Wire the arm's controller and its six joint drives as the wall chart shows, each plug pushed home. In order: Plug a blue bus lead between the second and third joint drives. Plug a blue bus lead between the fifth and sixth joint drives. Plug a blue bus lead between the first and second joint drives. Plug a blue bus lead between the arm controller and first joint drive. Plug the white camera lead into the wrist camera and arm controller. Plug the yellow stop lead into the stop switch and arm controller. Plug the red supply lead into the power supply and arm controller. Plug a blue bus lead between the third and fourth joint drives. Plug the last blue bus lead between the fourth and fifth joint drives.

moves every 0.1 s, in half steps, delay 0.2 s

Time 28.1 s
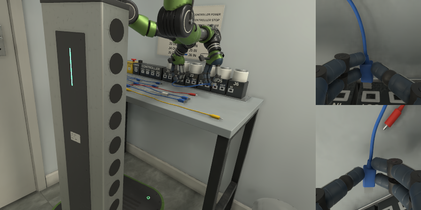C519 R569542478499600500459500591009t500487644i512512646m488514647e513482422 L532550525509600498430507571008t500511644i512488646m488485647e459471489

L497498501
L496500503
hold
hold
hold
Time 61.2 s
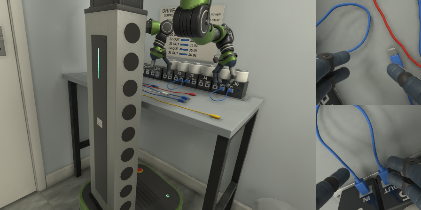C519 R583541482504599510457493590046t500468646i512531647m488531647e527482420 L507541514528596507412528462046t500532645i512469647m488469647e422475506

R443498508527558492500 L468498542504474502500
R443498508530560496500 L468498542504472502500
R445500509530560500500 L467498544504472502500
R447498510527560505500 L468498546502472501500
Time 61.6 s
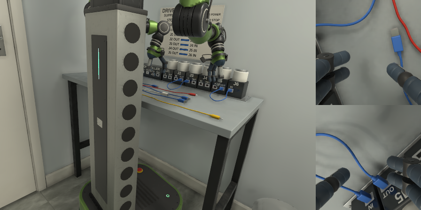C519 R574540484514597521490481598046t500468646i512531647m488531647e525481414 L502541522525596512419528448046t500532645i512469647m488469647e421474499

R444498511524560511500 L467498548502472501500
R443498513520562513500 L467498548502470501500
R443498513517562518500 L468498546504470502500
R445498514514560521500 L470498543504472502500
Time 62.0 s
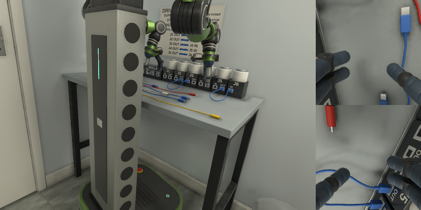C519 R564540487519594529526467591046t500468646i512531647m488531647e523480408 L497540530522596516429528436046t500532645i512469647m488469647e422473490

R453498511509550521500 L473500538504476502500
R464500508505538516500 L478500533504480502500
R479500505501522510500 L484500521502486501500
hold
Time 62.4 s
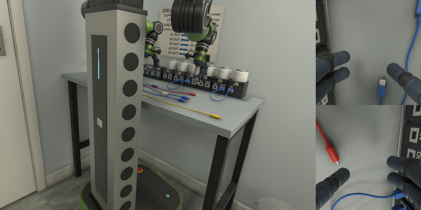C519 R556540489518594529555466576046t500468646i512531647m488531647e523479406 L492540537519596521439528426046t500532645i512469647m488469647e426473484

hold
hold
hold
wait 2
R503500499 L502500501
